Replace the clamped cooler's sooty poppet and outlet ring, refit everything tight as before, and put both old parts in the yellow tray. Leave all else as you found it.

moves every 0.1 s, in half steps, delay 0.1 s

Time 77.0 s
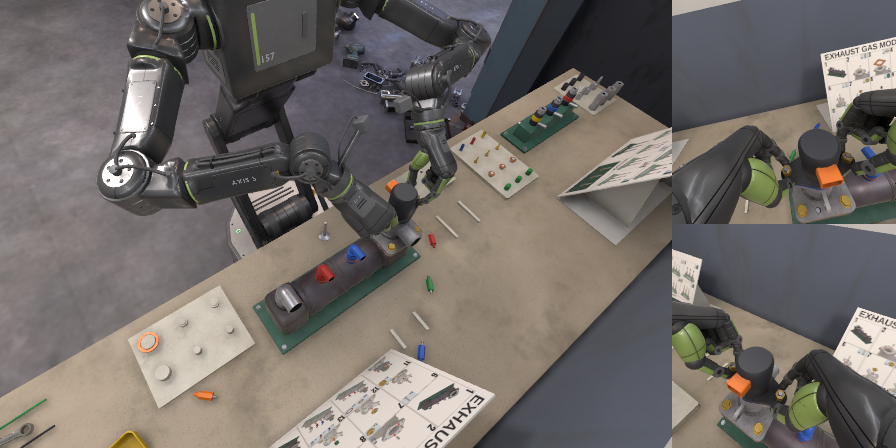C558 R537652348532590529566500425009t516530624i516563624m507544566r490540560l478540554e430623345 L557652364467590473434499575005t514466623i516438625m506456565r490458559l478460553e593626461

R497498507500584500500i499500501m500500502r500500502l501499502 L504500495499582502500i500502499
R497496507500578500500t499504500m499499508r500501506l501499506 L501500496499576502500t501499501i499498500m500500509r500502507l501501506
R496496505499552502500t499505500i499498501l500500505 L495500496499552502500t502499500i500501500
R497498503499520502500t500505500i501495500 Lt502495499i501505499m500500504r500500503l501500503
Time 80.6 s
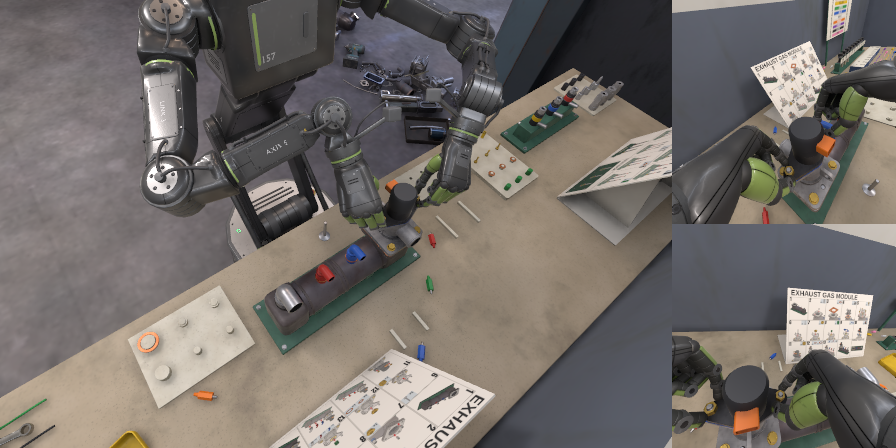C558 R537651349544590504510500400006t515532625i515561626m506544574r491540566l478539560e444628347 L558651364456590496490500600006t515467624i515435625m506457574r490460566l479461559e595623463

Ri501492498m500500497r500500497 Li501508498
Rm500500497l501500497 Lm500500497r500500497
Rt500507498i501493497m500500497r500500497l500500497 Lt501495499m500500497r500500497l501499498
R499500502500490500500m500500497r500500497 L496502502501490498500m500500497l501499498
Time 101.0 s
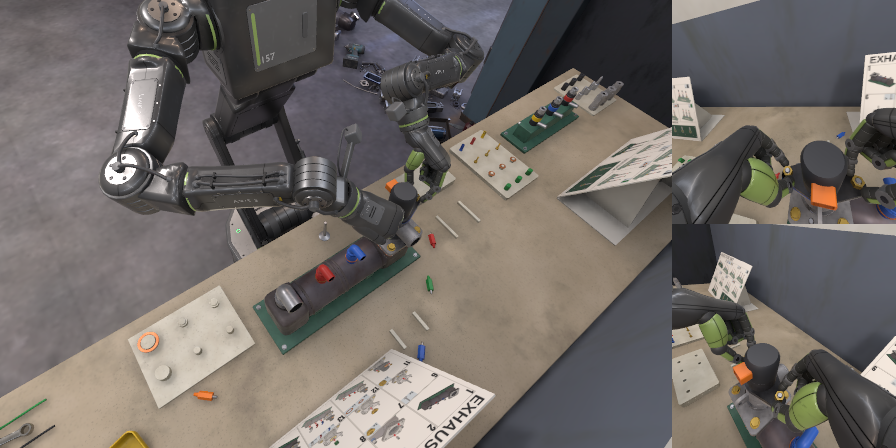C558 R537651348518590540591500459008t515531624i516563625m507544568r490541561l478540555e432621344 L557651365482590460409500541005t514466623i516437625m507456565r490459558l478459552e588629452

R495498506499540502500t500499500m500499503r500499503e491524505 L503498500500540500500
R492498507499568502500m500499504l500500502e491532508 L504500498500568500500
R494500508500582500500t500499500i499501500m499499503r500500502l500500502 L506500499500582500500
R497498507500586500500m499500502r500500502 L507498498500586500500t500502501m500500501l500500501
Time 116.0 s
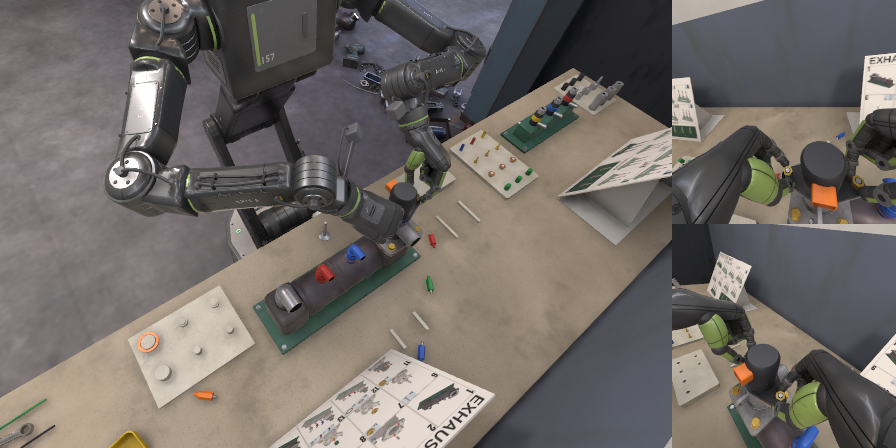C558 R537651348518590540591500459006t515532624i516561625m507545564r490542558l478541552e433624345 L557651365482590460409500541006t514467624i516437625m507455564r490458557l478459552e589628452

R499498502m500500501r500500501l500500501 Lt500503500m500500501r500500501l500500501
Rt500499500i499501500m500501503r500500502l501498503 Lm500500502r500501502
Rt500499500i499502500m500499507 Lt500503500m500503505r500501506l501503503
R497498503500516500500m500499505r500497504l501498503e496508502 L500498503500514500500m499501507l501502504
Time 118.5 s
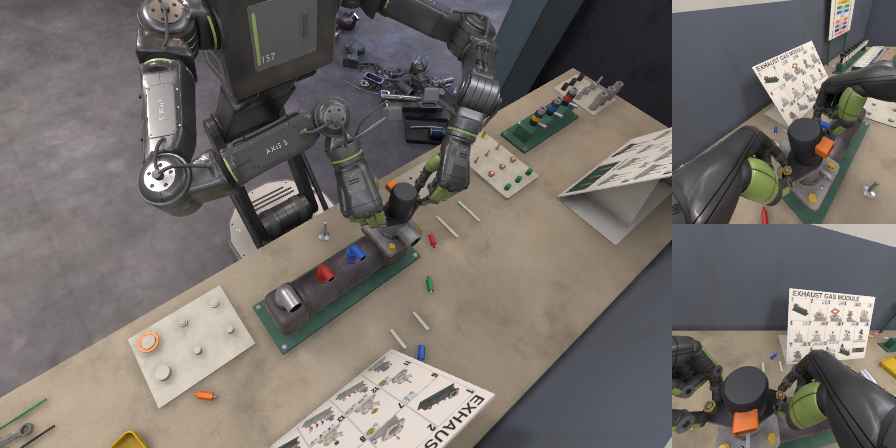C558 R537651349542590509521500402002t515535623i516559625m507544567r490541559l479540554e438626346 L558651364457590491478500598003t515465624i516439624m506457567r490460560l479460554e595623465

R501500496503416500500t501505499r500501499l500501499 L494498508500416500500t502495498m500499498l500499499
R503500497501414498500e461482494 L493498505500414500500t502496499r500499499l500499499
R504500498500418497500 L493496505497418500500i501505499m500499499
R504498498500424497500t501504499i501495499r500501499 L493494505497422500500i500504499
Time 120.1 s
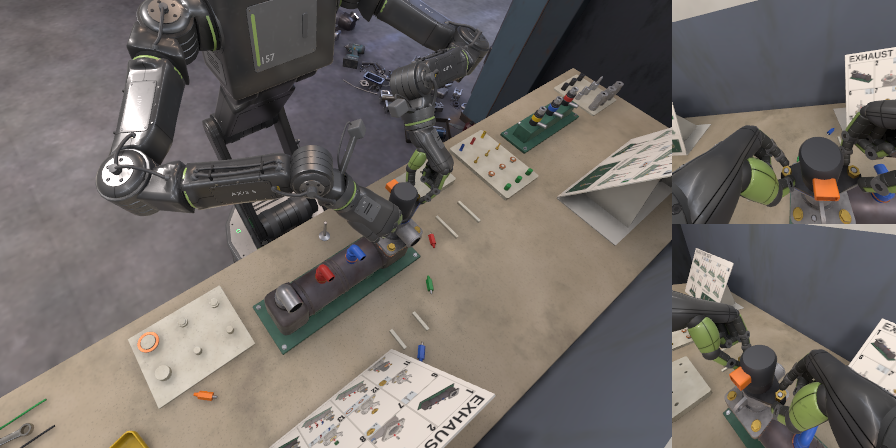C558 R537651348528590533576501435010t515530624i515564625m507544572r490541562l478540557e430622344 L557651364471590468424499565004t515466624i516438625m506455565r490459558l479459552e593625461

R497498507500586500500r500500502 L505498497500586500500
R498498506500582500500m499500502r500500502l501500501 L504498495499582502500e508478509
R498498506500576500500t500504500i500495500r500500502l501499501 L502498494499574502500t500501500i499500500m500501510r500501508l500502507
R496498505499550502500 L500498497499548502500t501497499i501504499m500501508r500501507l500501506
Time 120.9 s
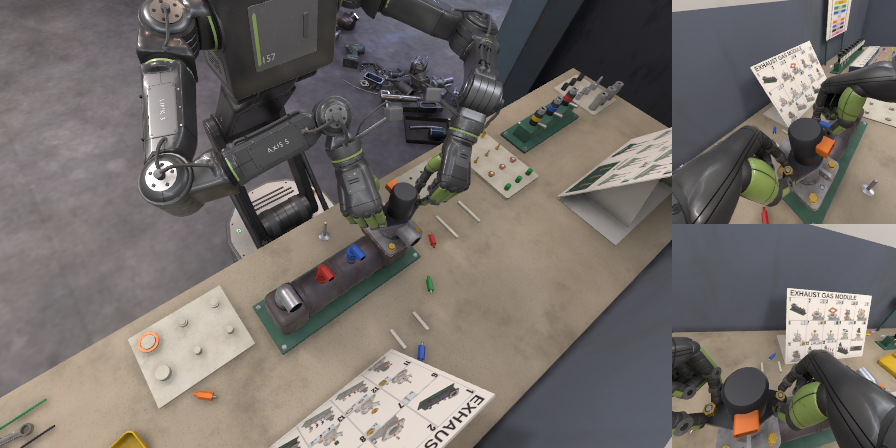C558 R537651349544590504509500400003t515534624i516560626m506543574r490541566l479539559e444626346 L558651364456590496490500600002t515465624i516440625m507457570r490460562l479460556e595621463

R499498502500496500500 L499498502500496500500i500504499m500500497l500500498
R498498499500470500500t500506498i501492498m500500497r500500497l501500497 L496500505500472500500m500500497r500499498l500500498e501506508
R500498497502440501500m500500497r500500497l501501498 L494500508498442499500m500500497r499499498l500499498e496530512
R500498497502422501500m500500497l501501498 L494498508501424498500e490542502
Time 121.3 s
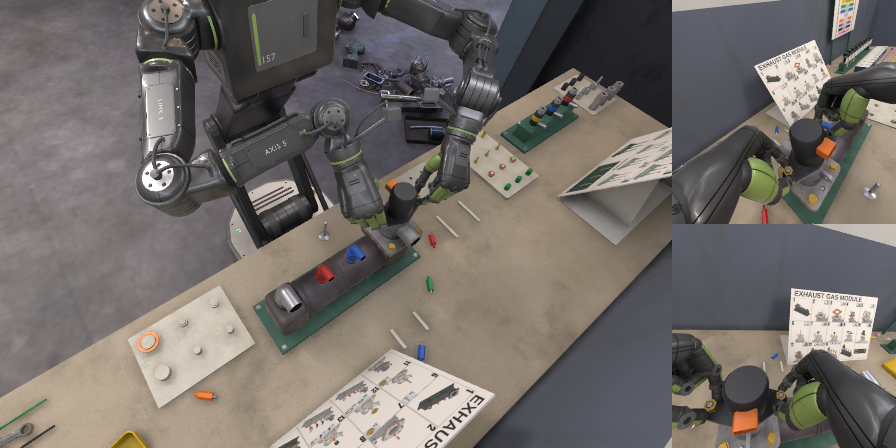C558 R537651349542590511525500403002t515535623i516559625m506544571r490540562l479539556e438625345 L558651364457590490476499597001t515465624i516440625m507457566r491459559l479460553e595623465

R501498496501416498500m500500497r500500497l500500498 L494498508500416500500e484534479
R504498495501416498500m500500497r500500497l500500498e464476494 L493498505498414499500e481522459
R504498495501418498500 L493496505497416500500e474514440
R503498497500426497500t501504499i501494498m500500498r500501499 L493496505497424500500t501496499m500499500r500499499e473502435
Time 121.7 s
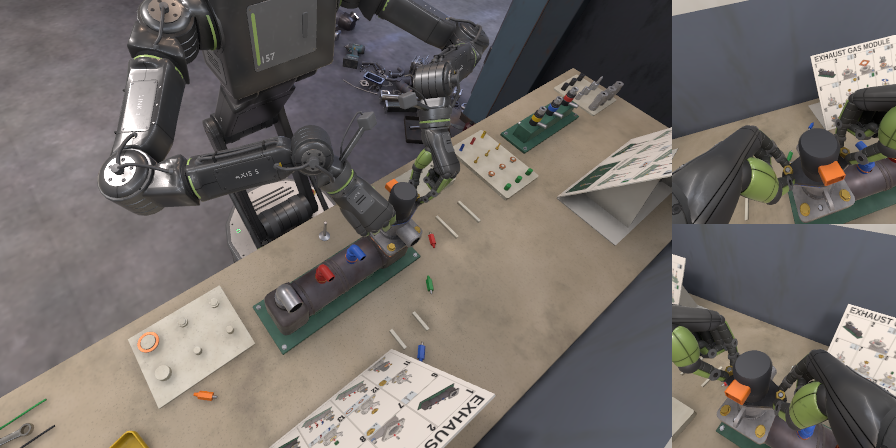C558 R537651348527590534576501436002t515535624i516559626m506544567r490540559l479540554e430620344 L557651365471590467424500565001t515464624i516440625m507456565r490459558l478459552e591629458

R503496500500456497500t500502500i500498500m500500501r500500501 L496496502498454499500t500499500i500501500r500499500e482494455
R502498501501484498500t500499500i500502500l500500501 Lt500501500i500499500m500501500r500501500
Rt500498500i500504500 Lt501503500i500497500m500501500r500501500
Rt500497500i500505500 Lt501503500i500497500
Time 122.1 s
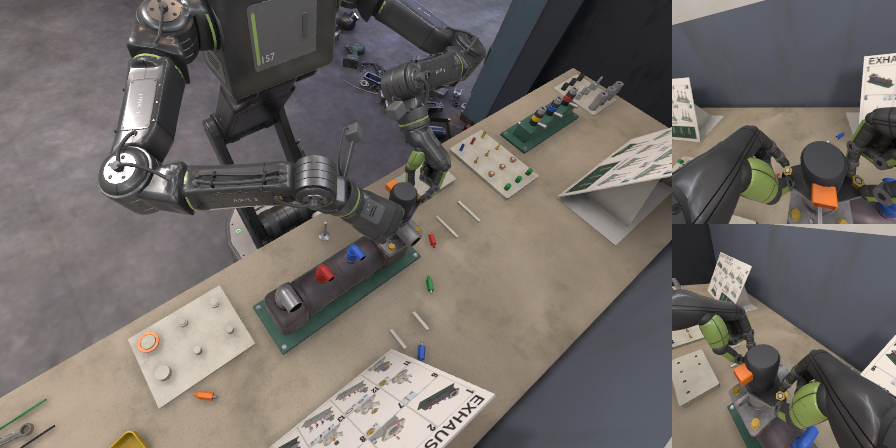C558 R537651348518590540591500459004t515533624i516559626m506544568r491540559l479540553e432620344 L557651365482590460409500542003t514465624i515439625m507456565r490458558l478459552e589628453

Ri499504500
R499498502t500499500i499503500m500500502r500500502l500500501 Lt500503500m500500502r500500502l500501502
Rt500499500r500500503l501499503 Lt500503500m500500504r500501504l500501504
R497498503500506500500t500499500m500500502r499500504l500499504 L499498502500504500500
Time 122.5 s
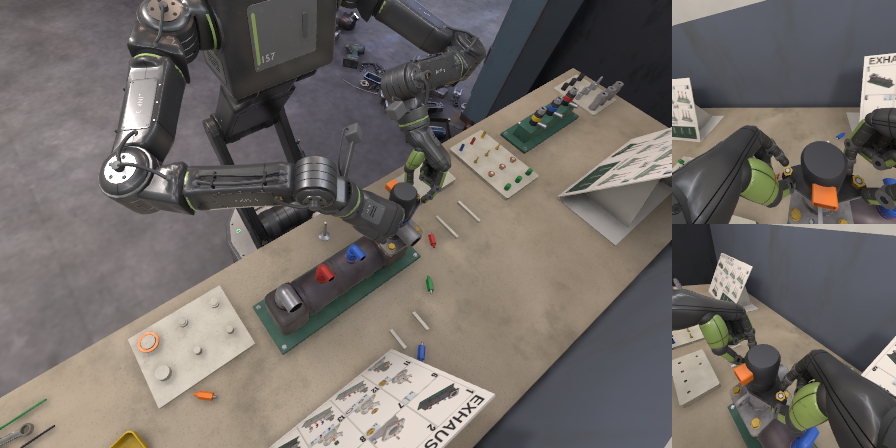C558 R537651348518590540591500459008t515531624i515564626m506544569r491540560l478540554e432621344 L557651365482590460409500542007t515468624i515436625m507457565r490459558l478459553e589628453

R495498503499532502500m500500502l500499504e489506501 L502498501500532500500l500500503
R493500505499560502500t500499500m500500502r500500502l500500502e492528507 L503500500502562501500m500500502r500500502
R494498508499578502500m500500502r500500502e505538509 L506500499502578501500r500500502l500500502
R495498509499586502500m500500502l501500501e527530509 L507498498500584500500m499500502r500500502
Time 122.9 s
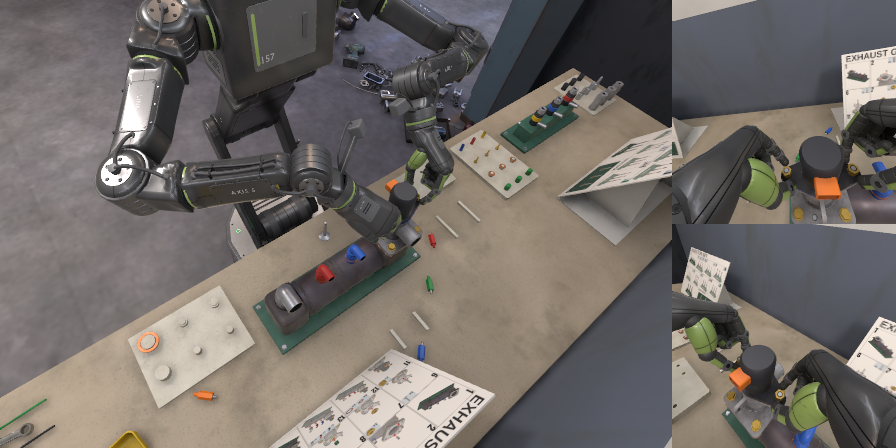C558 R537651348526590535579501439010t515530624i515565626m506544571r490540564l478539559e430623344 L557651364473590466421499562009t515470624i515436625m507457569r490460562l478460557e592627459

R497498507498586499500m500500502e548518508 L505496497500586500500m499500502r500500502
R498498506498584499500m500500502e565514509 L505498494499582502500m500500502r500500502l501501501
R498498506500572500500t500504500i500494500e569500507 L505496494499570502500t500496500i500505500m500499504r500500502l501501501
R498496506499540502500 L500496497497540500500l501501501
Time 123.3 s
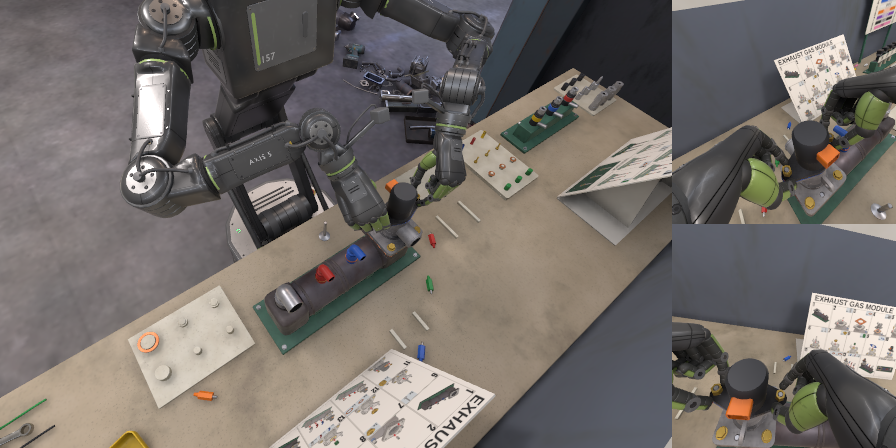C558 R537651349543590510521500402010t515530624i515565626m506543574r490540566l479539560e442628347 L558651364457590492479499598009t515470624i516436625m506457571r490460565l478460559e595623463

R497496503499512502500i501494500 Lt500496500i500505500
Rt500499500 Lt500499500
R496498502500500500500t500503499i501494498m500500499r500500499l500500499 L495498503500500500500t501495499i501506498m500500498r500499498l500500499
Rt500506498i501492497m500500497r500500497l500500497 Lt501494498i501508497m500500497r500500497l500500497
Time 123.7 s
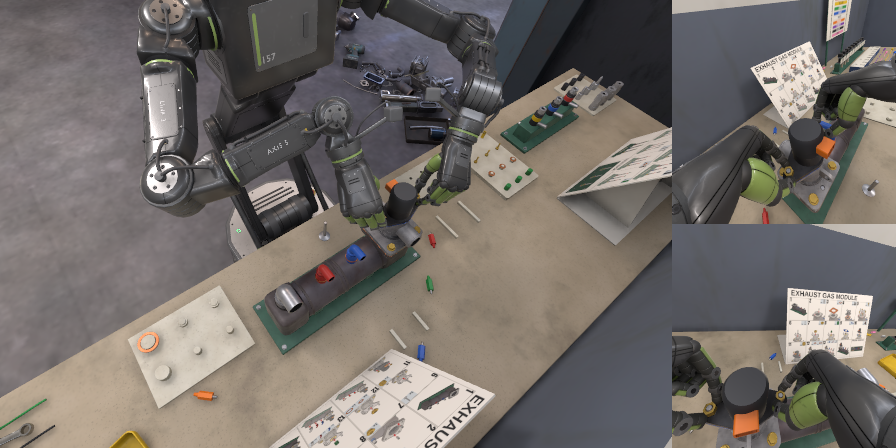C558 R537651349544590504510500400004t515532624i516560626m506544574r490540566l479539560e444627347 L558651364456590495490500600004t514467624i515440626m506456574r490460566l479461559e595623463

R499500502500490500500 L497500503500490500500t501495499i501506499m500500497
R500498500500460500500i501493498m500500497r500500497l501500497 L498500506501460498500t501496499i501505499m500500497r500500497l501500497
R500498497502432501500t501505499m500500497r500500497l501501497e435486488 L497500507501432498500m500500497r500500497
R501498496502418501500m500500497 L495500509500418500500t501495499m500500497l500499498
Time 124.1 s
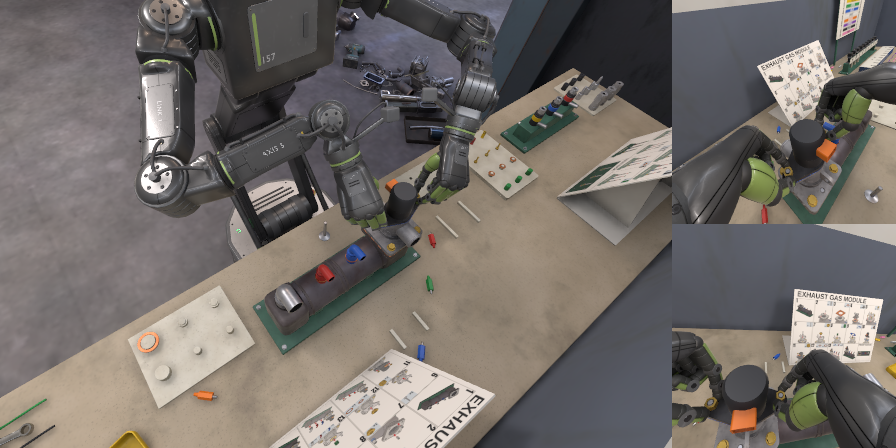C558 R537651349543590510523500403002t514534623i516558625m506544571r490540563l479539557e440627346 L558651364457590490477500597003t514466624i516441626m506456571r490460563l479461556e595623464

R503498497501414498500i501492498m500500497r500500497l500500498 L494498508499414502500t501494499i500507498m500500497r500499498l500499498
R504498498501416498500m500500497r500501498l500501498e474478494 L492498507499416502500m500500497r500499498
R504498498500420497500 L492496507498420499500m500500497l500499498
R504496498500436497500t500503500i501496499m500500499 L493496505498436499500t501497499i501504499m500500499l500500499
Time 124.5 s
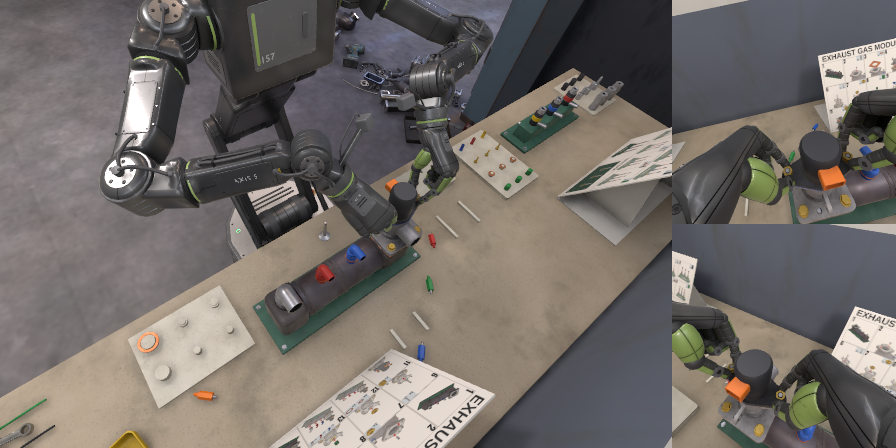C558 R537651348528590533575501434002t515534624i516559626m507544568r490540559l479540554e430623344 L557651364470590468425499566002t514465624i516441626m506456567r490459560l479460554e593625460

R502496501500468497500t500501500i500500499m500500501r500499501l500499501 L495496503498466499500t500500499i500501500m500500502r500500501l500500501
Rt500499500i500503500l500499501 L497496503t500502500i500498500m500500502
R499498504500498500500t500497499i499505500 Lt500504500i499496500
Rm500500501 Lt501505500i500496499
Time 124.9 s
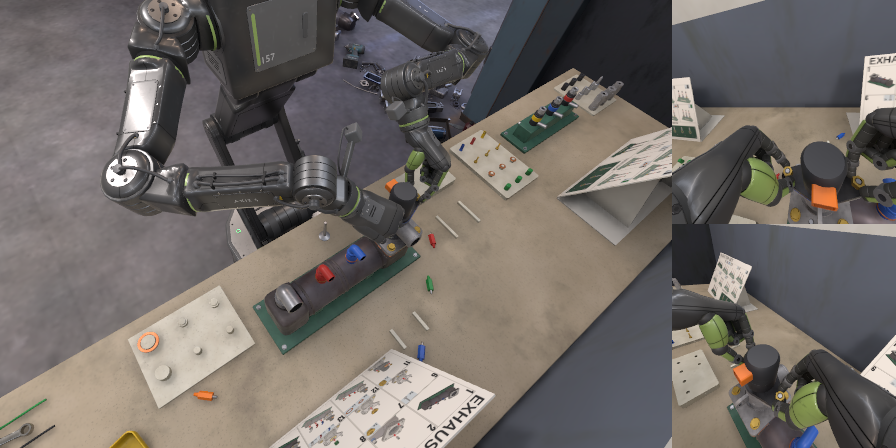C558 R537651348518590540591500459004t515533624i516560625m507544568r490540560l478540554e432622344 L557651365482590460409500541004t514466624i516439626m506456568r490459560l478459554e590626453

Rt500498500i499504500m500500501r500500501l501500501 Lt501503500
Rm500500502r500500503l501499502 Li500498500m500500502r500501502l500501501
Rt500499501m500500502r500501503l501499503 Lm500501503r500500502l501501503
R497498503500516500500i500501500m500500502r500501503 L500498500500514500500t500501500m500501504r500500502l500501504
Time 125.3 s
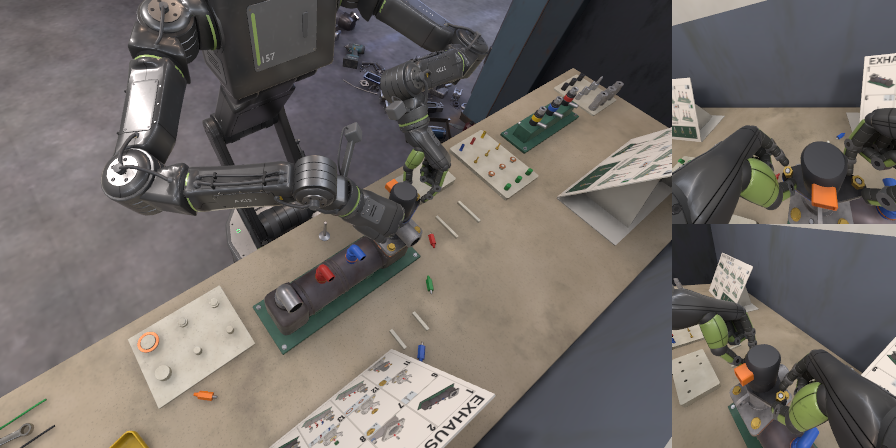C558 R537651348518590540591500459009t515530624i515564626m507544569r490540561l479539555e432622344 L557651365482590460409500542010t515470624i516436625m506456568r490460561l478460555e590626453

R495500503499546502500m500500502r500501503l500500502 L503500500502544501500m500501504r500500502l501501503
R493500505499568502500m500500502r500500502l500500502e489506501 L506500499503568500500m500500502r500500502l500500502
R494498508500580500500m499500502r499500502 L506498499500582500500m500500502r500500502
R495498509500586500500m499500502l500500501 L507498498500586500500r500500502l500500501
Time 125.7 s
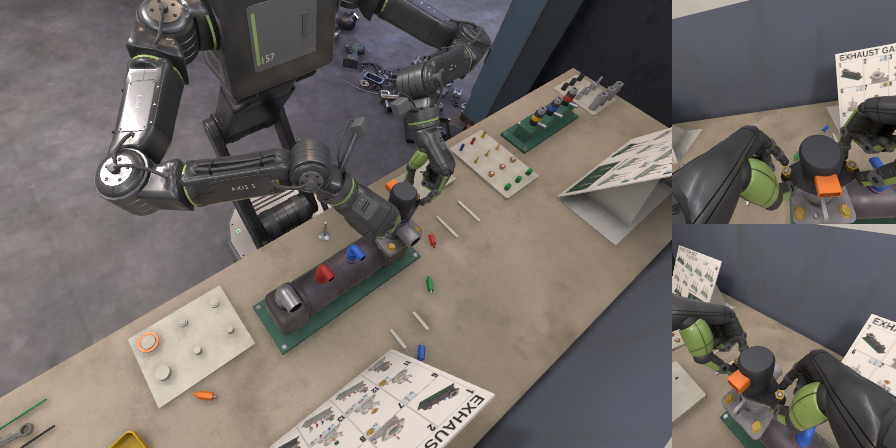C558 R537651348528590533575501434011t515529624i515565626m507544572r491541565l479539558e430622344 L557651364471590468425499566010t515471624i515435626m507457573r491460564l479461559e593625460

R497496507500584500500r500500501l500500501 L505498497499584502500e512476520
R498496506500580500500m500500502 L502498494499580502500
R498498506499562502500t500505500i500494500 L502496494497558500500t500496501i500506500
R499498504499530502500 L498496499497528500500
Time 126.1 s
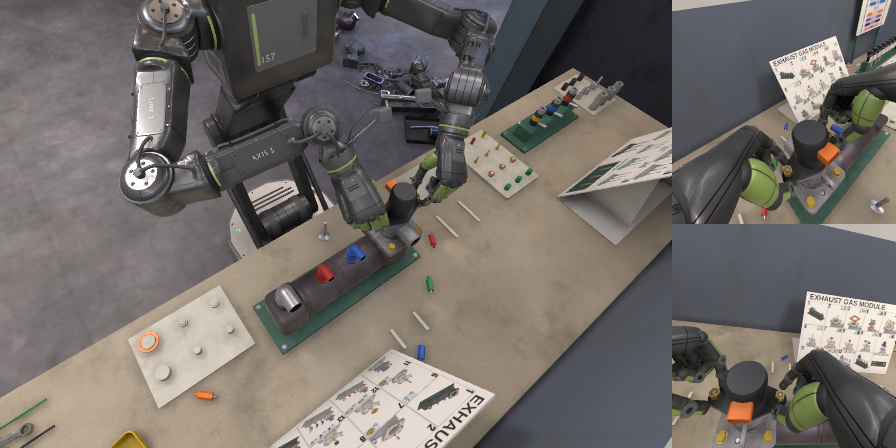C558 R537651349544590508517500401010t515529625i515565626m506544574r490540566l479539559e443626346 L558651364457590493483499599010t515471624i515435626m507457574r491460565l479461559e595621463

Rt500505500i500494500 L497498503500508500500t500496500
Rt501505499i501495499m500500499r500500499 Lt501497499i501505499
R497498500500482500500t500508497i501493497m500500497r500500497l501500498 L495500503500482500500t501493498i502509498m500500498r499500499l500500498
R500498497500452500500t500506498l501500497e451490491 L495500506500452500500t501492498i502510497m500500497r500500497l501500497e498518512
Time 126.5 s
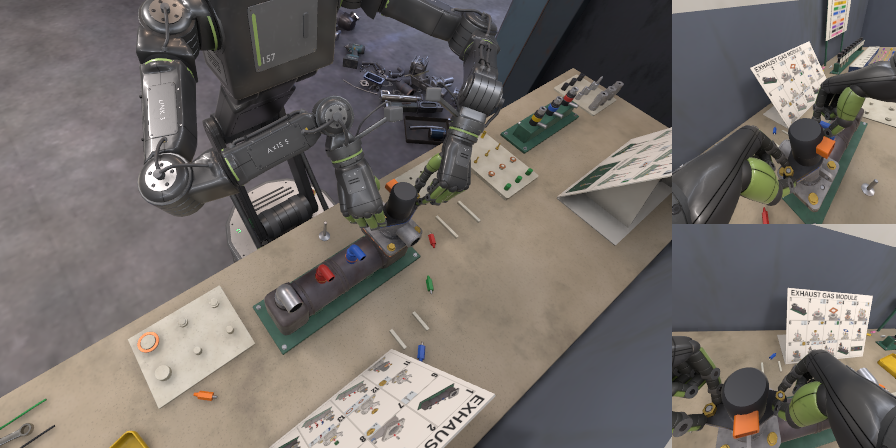C558 R537651349544590504510500400003t515534625i516560626m506544574r490540566l479539559e444626346 L558651364456590496490500600004t515467624i515439626m507457574r491460565l479461560e595621463

R498498496500430500500t500507498i501493498m500500497r500500497 L494500508501430498500m500500497r500500497e491540505
R499498494500418500500t501508498m500500497r500500497l500500497 L494498508500418500500m500500497r500500497l501499497e486538489
R501498496501412498500i501492498m500500497 L492498507500414500500m500500497r500500497e484524469
R504498495501416498500m500500497r500500497l500501498e481478495 L492496507498416499500m500500497l500500498e477516448
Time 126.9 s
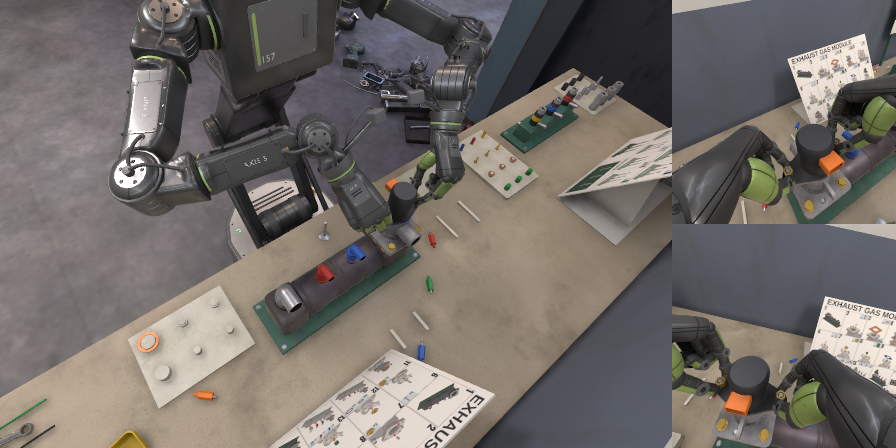C558 R537651349536590523554500416002t515535624i516559625m506544571r490540562l479539556e432623344 L558651365463590477447499585002t515465624i516441626m507457570r490460562l479461556e594627464

R504496495501422498500t500506499i501492498 L491496505497420500500t501494498r500500498l500500498e472506433
R503496497501444498500t500503499i501497499m500500499r500500499 L492496504497440500500t500497499i500504499r500500499l500500499e478498444
R500496500500474497500t500501500i500501500m500500501r500500501l500499501 Lt501500500i500499500m500500502r500500501l500500501
R499496502t500499499i500503500m500500502 Lt501503500i500498500m500500502
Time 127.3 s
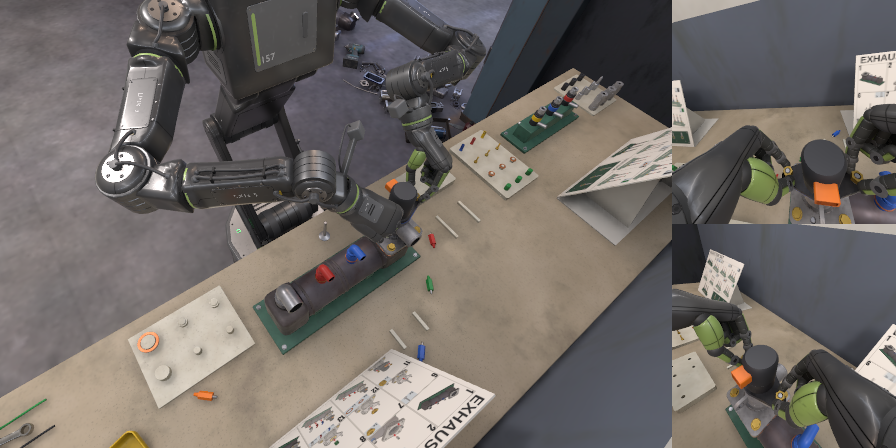C558 R537651348519590539590501456003t515534625i516558626m506544568r491540560l479540554e432620344 L557651365480590460410500544002t514465624i516441626m507457568r491460560l479460554e589628454

Rt500497500i499505500 L499496502500498500500t501505500i500496499
Rt500496500
Rt500497500i499504500r500500501 Li500497500
Rm500500502r500500502l500500502 Li499498500m500500502r500500502l500500502
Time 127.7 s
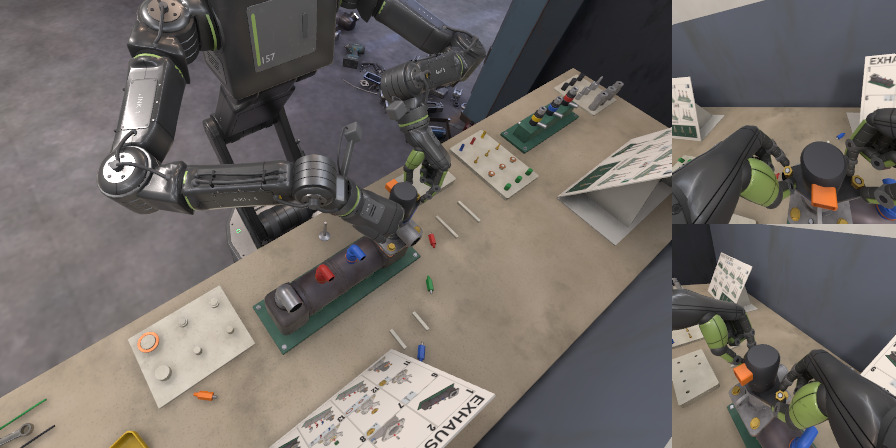C558 R537651348518590540591500459008t515531624i515563626m506544570r491540561l479539555e432620344 L557651365482590460409500541009t515470624i516437625m507457570r491460561l479460555e589628452

Ri500501500 Lr500500503
R496500505502520501500t500499500m500500502r500500502 L502498501501520498500m500500502r500499503l501501502
R495500506502550501500m500500502r500500502l501500502e491522505 L503500500501552498500m499500502r500500502l500500502
R494498508499572502500e500542510 L504500501502574501500m499500502r499500502l500500502
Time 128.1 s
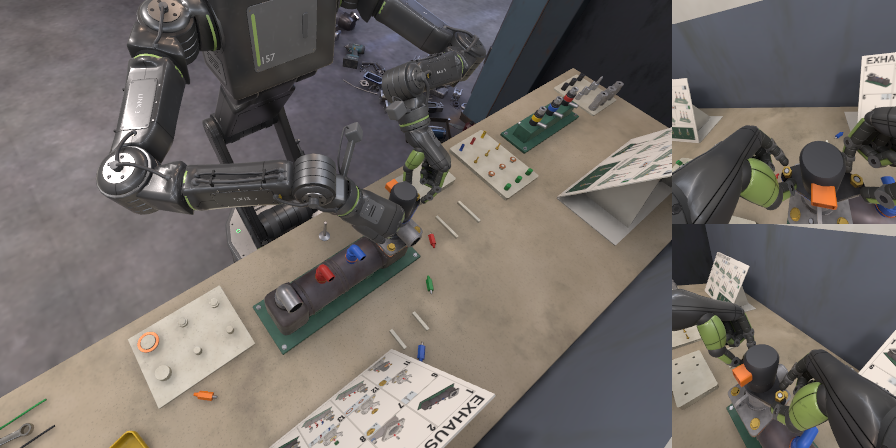C558 R537651348520590539588501453010t515530624i515565626m506544572r491540563l478539557e431620344 L557651364480590461411500547010t515470624i515435625m507457571r491460564l479461557e590628454

R495498509499582502500r499500502e518536509 L506498499502582501500m500500502
R497498507498586499500m500499501l500501501e538520507 L505496497500586500500
R498496506498586499500r500500502 L505498494499584502500e510478516
R497496507500580500500t500503500i500496500r500500501e573504508 L503498493499580502500t500498500i500503500
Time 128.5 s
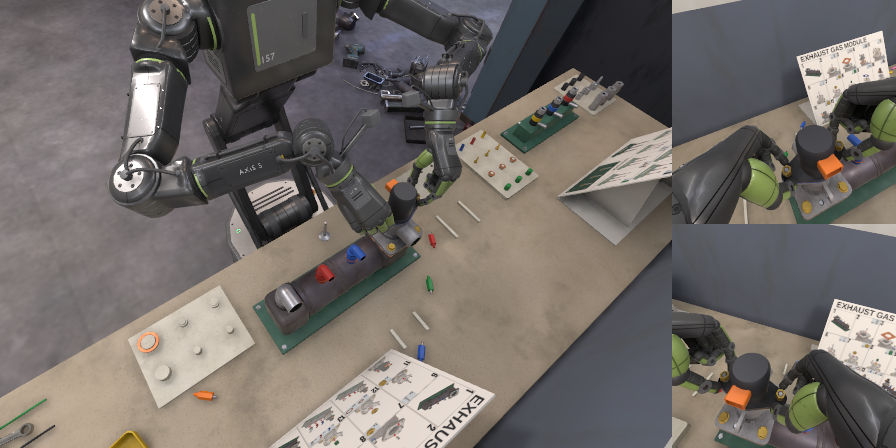C558 R537651349540590518541500409010t515529624i515565626m506544574r490540565l479539559e437628346 L557651364460590484460499592010t515471624i515435625m507457574r490460566l478461559e595623465

R498496506499554502500t499505500i500495500e557494505 L501496496497552500500t500496500i500504500
R497498503499522502500t500504500i501494500 L497496500497520500500i500504500
Rt500502500i500498500 Lt500497500i500505500
Rt501504499i501495499m500500499r500500499 L496498502500500500500t500501500i500501500
